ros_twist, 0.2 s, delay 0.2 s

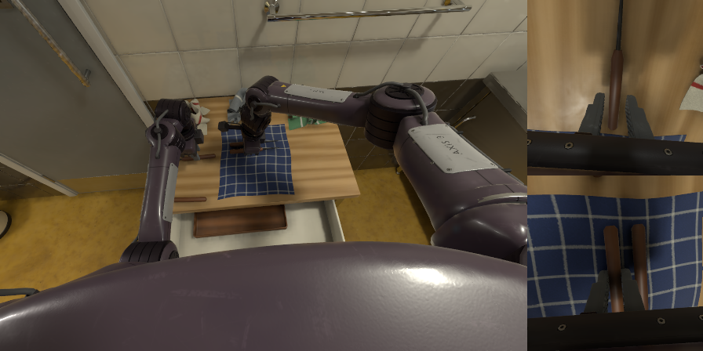R 575 3 144, 18 17 -97, 98 0 18, 15. L 565 176 165, 8 0 -100, 100 0 8, 25. Base. Camera 122 -7 787, 47 -5 -88, -11 -99 0

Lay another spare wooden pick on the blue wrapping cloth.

right_twist: {linear: {x: 0.004, y: -0.008, z: -0.001}, angular: {x: 0.00, y: 0.00, z: 0.00}}
right_gripper: {position: 0.000}
left_twist: {linear: {x: -0.001, y: -0.007, z: 0.000}, angular: {x: 0.00, y: 0.00, z: 0.00}}
left_gripper: {position: 0.025}
cmd_vel: {linear: {x: 0.000, y: 0.000}, angular: {z: 0.00}}
